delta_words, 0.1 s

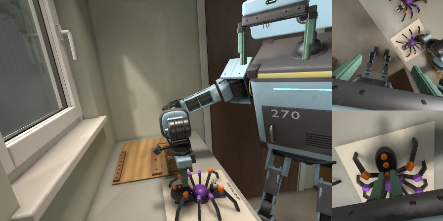R 18 429 548, 0 100 -1, -11 1 99, 12. L 234 18 406, 0 100 0, -74 0 68, 110. Base. Camera 1290, -3 27 96, 99 12 0

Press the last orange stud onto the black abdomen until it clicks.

R down 4 away 1 close 12
